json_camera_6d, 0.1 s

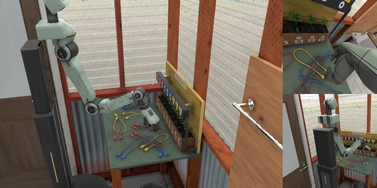R 61 234 1711, -14 81 57, 76 46 -46, 13, tips 22 33 129, 23 79 130, 8 52 90, -13 48 80. Base. Camera 1121, -2 -89 -45
{"arm": {"position": [0.061, 0.234, 1.711], "rotation": [0.634, -0.368, 0.680, 0.760, 0.458, -0.460], "gripper": 0.013, "thumb": [0.022, 0.033, 0.129], "index": [0.023, 0.079, 0.130], "middle": [0.008, 0.052, 0.090], "ring": [-0.013, 0.048, 0.080]}, "base": [0.000, 0.000, 0.000]}

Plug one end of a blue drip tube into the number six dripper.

{"arm": {"position": [0.074, 0.258, 1.709], "rotation": [0.818, -0.264, 0.511, 0.568, 0.513, -0.644], "gripper": 0.013, "thumb": [0.022, 0.033, 0.129], "index": [0.023, 0.079, 0.130], "middle": [0.008, 0.052, 0.090], "ring": [-0.013, 0.049, 0.080]}, "base": [0.000, 0.000, 0.000]}
